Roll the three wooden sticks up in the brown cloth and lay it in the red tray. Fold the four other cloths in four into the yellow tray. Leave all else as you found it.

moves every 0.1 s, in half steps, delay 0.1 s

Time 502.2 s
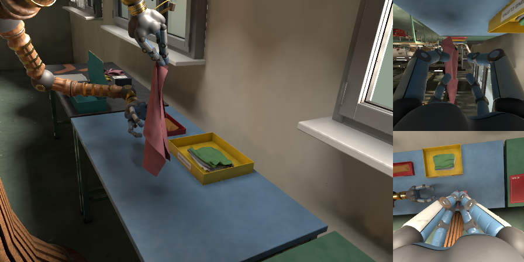C524 R474561546541588522471536411000t500491683i510501684m500511684r488499682e458487428 L453653598545532417551567553063t500541679i541500679m500458678r458500679e318618647

hold
hold
R496498501
hold
hold
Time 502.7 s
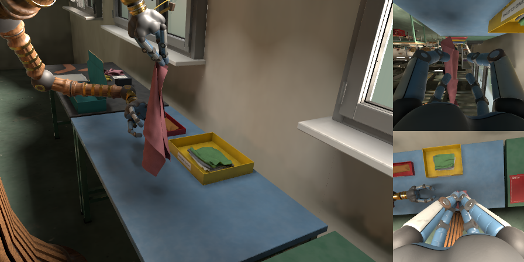C524 R474561546541588523471536411000t500491683i510501684m500511684r488499682e458487428 L453653598545532417551567553063t500541679i541500679m500458678r458500679e317618647

R496498499
hold
hold
hold
hold
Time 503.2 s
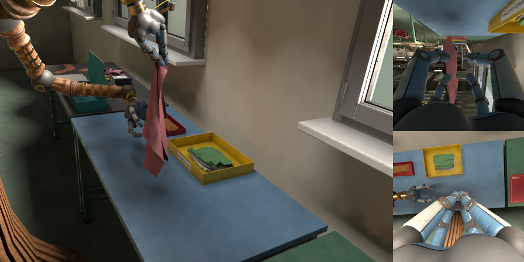C524 R474561546541588522471536411000t500491683i510501684m500511684r488499682e458486428 L453653598545532417551567553063t500541679i541500679m500458678r458500679e317618647

hold
hold
hold
hold
hold
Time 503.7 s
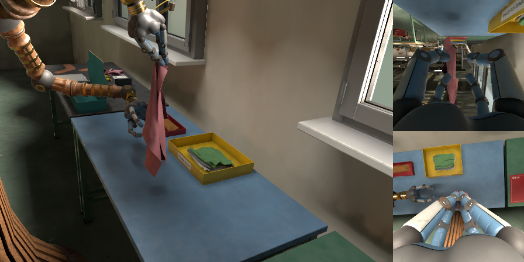C524 R474561546541588522471536411000t500491683i510501684m500511684r488499682e458486428 L453653598545532417551567553063t500541679i541500679m500458678r458500679e317618647

hold
hold
R496498499502506502500 L496494499
R498500500505514503500 L496490499
R498502502509520504500 L497486497
R498504502513524507500 L495484497498500498500
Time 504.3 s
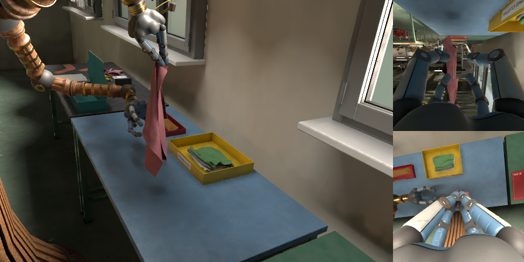C524 R474562546541588522464538415000t500491683i510501684m500511684r488499682e458487428 L452652598545532417551567553063t500541679i541500679m500458678r458500679e317618647

R498504502513528507500 L495486497
R498502500513528507500 L495486495
R498502500513528507500 L495484495
R498502500513528507500e505510507 L495484495
R496504501511528506500 L495486495498500500500
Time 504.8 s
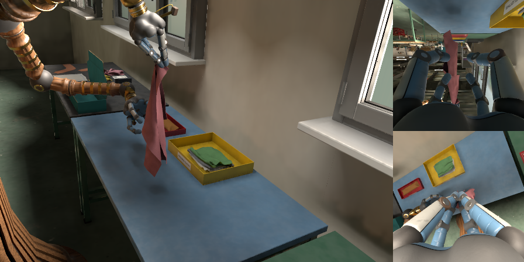C524 R474563546541588522440544433000t500491683i510501684m500511684r488499682e460491428 L452648596545531416552567553063t500541679i541500679m500458678r458500679e316618647

R496502501511528506500 L495486497
R498502502513526507500 L495484497e504494509
R498502500513526507500 L495484497
R498502500513528507500 L495486495
R498502502513528507500 L497486495
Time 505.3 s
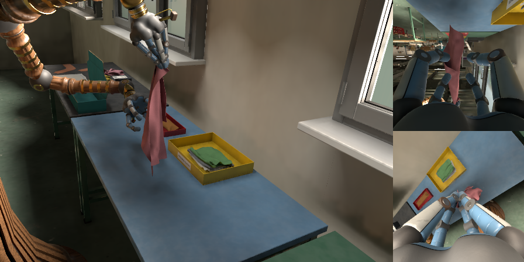C524 R474564546541589522422546457000t500491683i510501684m500511684r488498682e461495428 L451644595546530416552567553063t500541679i541500679m500458678r458500679e315617648

R498502502513528507500 L497486495
R498502500511528506500e507510508 L495486497498500500500
R498502500511528506500 L495486497
R498502502513528507500 L495486495
R498500502513526507500 L495486495
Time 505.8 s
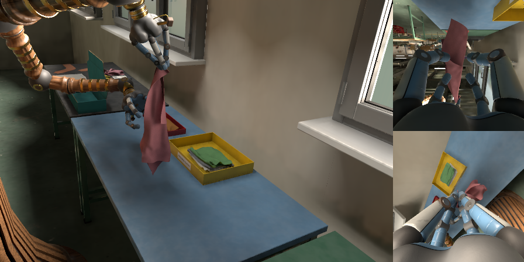C524 R475565546540589522411544486000t500491683i510501684m500511684r488498682e462498429 L451640594546530416552568552063t500541679i541500679m500458678r458500679e314617648

R498500500513526507500 L495486495498500498500
R498502500513528507500e503510503 L495486495
R498502500513528507500 L495486495
R496500501511528506500 L495486495
R496500501511528506500 L495486495
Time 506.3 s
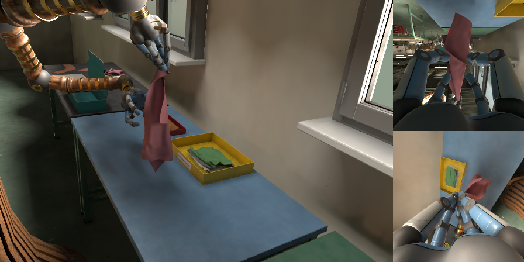C524 R475566546540589522409537516000t500491683i510501684m500511684r488498682e463502428 L450637593546529416552568552063t500541679i541500679m500458678r458500679e313618647

R498500502513528507500 L497486497
R498500500513528507500 L497486495498502500500
R498500500511528506500 L495486493e505496507
R498498502511528506500 L495488495e501496506
R498498502513528507500 L495488497e502498502
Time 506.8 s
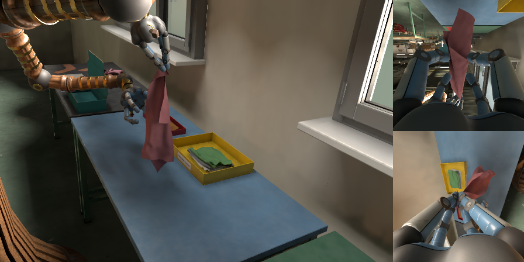C524 R475567546540589521415528545000t500491683i510501684m499511684r488498682e464506429 L450633591545528415553568551063t500541679i541500679m500458678r458500679e313617648

R498500502513528507500 L495488495498500500500e502498500
R498500500511528506500 L495486495e502498500
R498498500511526506500 L495486495e502500502
R498500502511526506500 L495488495e502500502
R498500502511528506500 L497488495498500498500e502500500
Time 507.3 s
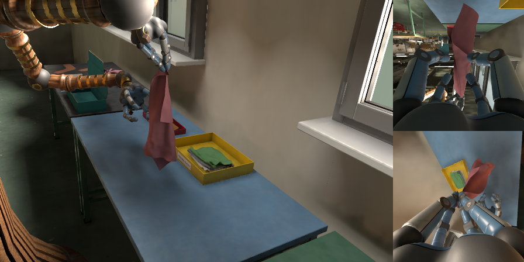C524 R475567547539590521429515569001t500491683i510501684m499511684r488498682e465510430 L449630590545528415553568550063t500541679i541500679m500458678r458500679e313617649

R498500502513528507500 L497488493
R498500500513528507500 L495488493
R498498500511528506500 L495488493
R498498502510528508500e505506505 L495488495
R498500502512528509500 L495488495498500500500
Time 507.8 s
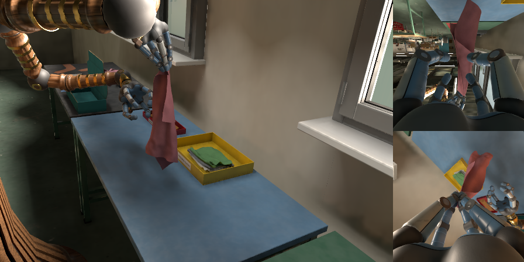C524 R476567547539590520450502587001t500491683i510501684m499511684r488498682e466514431 L449627588546527415553568550063t500541679i541500679m500458678r458500679e312617649

R498500502511528506500 L495488495
R498498500511528506500 L495488493
R498498502513528507500 L495488495
R498498502513528507500 L495488495
R498498500511528506500 L497488495
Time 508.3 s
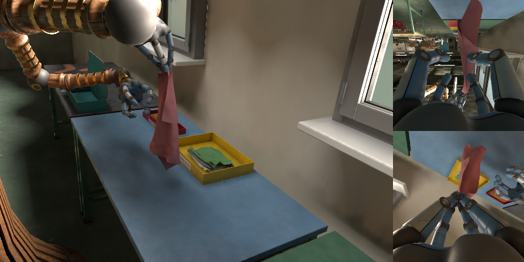C524 R476567547537590521476488596001t500491683i510501684m499511684r488498682e466518431 L448624587546526415553568550063t500541679i541500679m500458678r458500679e312617648

R498498500509524506500 L497490495498500498500
R498498502509520504500 L495492495
R496498501507516504500 L495494495
R496498499503512503500 L497494497
R498498500502506500500
